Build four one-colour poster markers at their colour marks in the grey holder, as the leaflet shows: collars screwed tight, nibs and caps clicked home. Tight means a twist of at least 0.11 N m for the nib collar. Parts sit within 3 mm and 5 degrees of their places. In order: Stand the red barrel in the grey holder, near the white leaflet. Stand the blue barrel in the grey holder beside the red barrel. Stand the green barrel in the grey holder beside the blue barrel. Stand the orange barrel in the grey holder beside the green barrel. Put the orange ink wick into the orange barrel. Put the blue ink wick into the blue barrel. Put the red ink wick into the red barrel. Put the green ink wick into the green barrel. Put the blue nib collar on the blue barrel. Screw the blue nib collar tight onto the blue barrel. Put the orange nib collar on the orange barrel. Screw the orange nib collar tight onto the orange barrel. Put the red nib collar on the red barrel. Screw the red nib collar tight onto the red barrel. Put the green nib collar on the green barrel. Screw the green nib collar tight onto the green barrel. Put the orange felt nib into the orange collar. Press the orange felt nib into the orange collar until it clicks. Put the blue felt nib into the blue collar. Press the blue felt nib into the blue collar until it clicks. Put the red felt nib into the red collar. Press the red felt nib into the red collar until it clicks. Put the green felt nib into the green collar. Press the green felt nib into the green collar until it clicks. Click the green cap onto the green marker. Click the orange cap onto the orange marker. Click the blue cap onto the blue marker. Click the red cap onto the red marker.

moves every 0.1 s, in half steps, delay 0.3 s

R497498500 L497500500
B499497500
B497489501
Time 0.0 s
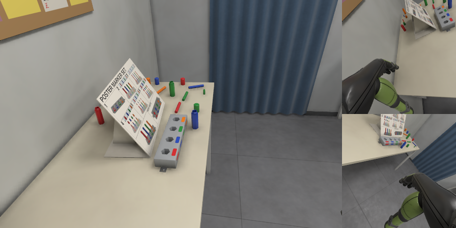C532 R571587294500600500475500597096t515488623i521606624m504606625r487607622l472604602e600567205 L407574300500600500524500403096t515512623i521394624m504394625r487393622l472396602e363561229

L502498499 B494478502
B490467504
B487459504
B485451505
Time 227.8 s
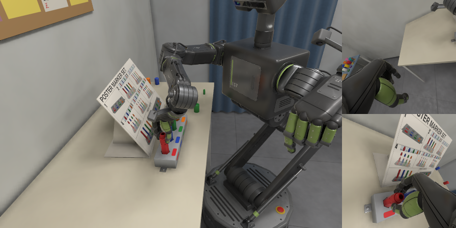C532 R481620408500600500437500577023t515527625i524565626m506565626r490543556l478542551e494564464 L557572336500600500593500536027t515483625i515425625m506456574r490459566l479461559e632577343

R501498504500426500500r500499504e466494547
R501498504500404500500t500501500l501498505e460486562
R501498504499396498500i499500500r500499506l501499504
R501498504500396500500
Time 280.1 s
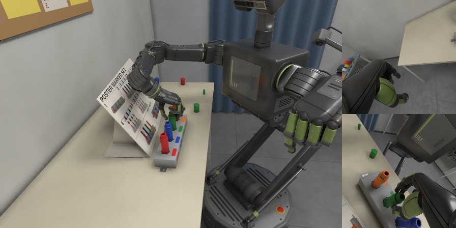C532 R488621444501600499595499532030t515525624i524569625m506570625r490540566l479539559e474572507 L557572336500600500593500536027t515483625i515425625m506456574r490459566l479461559e632577343

Rt500499500i500501500m500499500
Rt500505499i500498500m500498499r500500499
Rt501512497i499496499m500495498r500500497l500500497
R501500502500516500500t501510498m500496498l501500497
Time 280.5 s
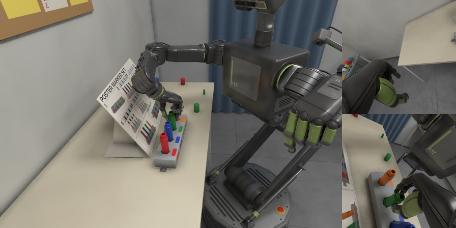C532 R488621444501600499584500554023t515527625i524566625m506565626r490540566l479539559e475572500 L557572336500600500593500536027t515483625i515425625m506456574r490459566l479461559e632577343

R503500503500538500500r500500497e496494524
R501500504500564500500t500509498m500495498r500500497l501501498
R501500504500586500500t501510497i499495498l501501498
R501500504500600500500t501512496i499494498m500494497r500500497l500500498e494500583
R501500504498604501500t502514496m500493497r500500497l500500498
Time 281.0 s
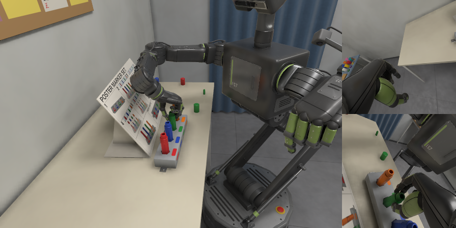C532 R488621443501600499591500542022t515529624i523566625m506565625r490540563l479539557e475571502 L557572336500600501593500536027t515483625i515425625m506456574r490459566l479461559e632577343

R501498504497604500500l500500498e508488600
R501498504499604498500r500501497l500501498
R503500503500602500500l500501498e520476583
R503500503498602501500
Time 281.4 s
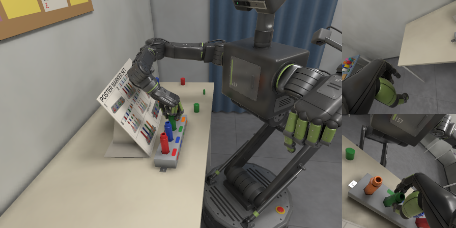C532 R488621444499600500596501473021t515529624i523565625m506565625r490540560l479540554e474571519 L557572336500600500593500536027t515483625i515425625m506456574r490459566l479461559e632577343

R503500503498592501500e528448552
R503500503497578500500r499501499l500501499
R503500503498570501500e526440515
R503500503500568500500
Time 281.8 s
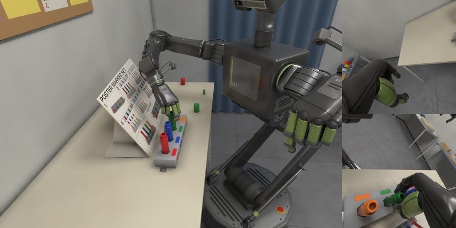C532 R488621444499600501550501413021t515529624i523565625m506565625r490541557l479541552e478566537 L557572336500600501593500536027t515483625i515425625m506456574r490459566l479461559e632577343

R503500503500564500500r500502499e515458493
R503502503501564502500e503480487
R500502503501568502500
R500500503501574502500
